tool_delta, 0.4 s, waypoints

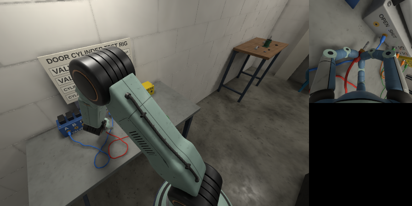R -315 637 481, -23 78 58, 71 -27 65, 8, tips 0 -14 133, 7 4 129, -11 9 133. Base. Camera 704, 0 68 73, 100 0 0

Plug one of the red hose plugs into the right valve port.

R542424519514512473492t500506496i499500500m505493494 B500500500
